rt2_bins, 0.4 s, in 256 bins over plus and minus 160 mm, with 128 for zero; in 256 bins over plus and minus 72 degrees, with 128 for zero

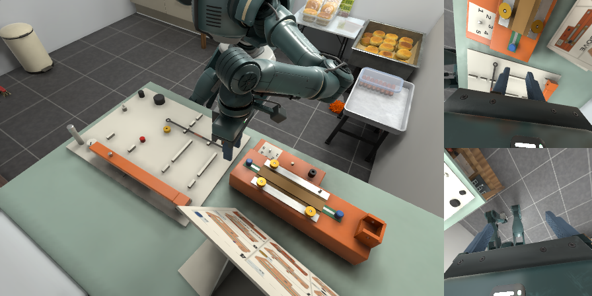R 357 -214 268, 0 0 -100, 0 -100 0, 110. L 408 486 126, 0 2 -100, 92 39 1, 34. Base. Camera 649 726 561, -41 -46 -79, -77 64 2

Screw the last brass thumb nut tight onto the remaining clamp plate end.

0 128 128 128 128 128 128 0 142 56 123 127 128 199 175 128 128 128
